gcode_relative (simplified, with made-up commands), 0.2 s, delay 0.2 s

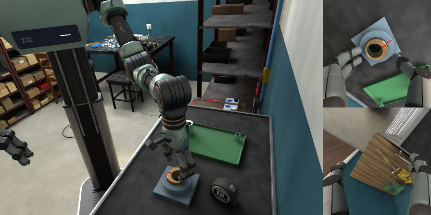R 643 -54 259, 0 0 -100, 0 100 0, 126, tips 0 -75 146, 12 74 147, -12 74 147. L 608 346 87, 1 -1 -100, -95 -30 -1, 62, tips 0 40 146, 12 -39 146, -12 -40 147. Base. Camera 1017 240 538, -84 16 -51, 23 97 -8

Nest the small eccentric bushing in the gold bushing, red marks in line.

T1 G91 G1 X-0.3 Y-0.3 Z0.2
T2 G91 G1 X-29.7 Y15.0 Z7.3 A0.3 B0.3 C-1.1 S40.8
T2 M100 (thumb) 0.0 -10.3 -2.5
T2 M100 (index) 0.0 6.8 -1.0
T2 M100 (middle) 0.0 6.8 -1.0
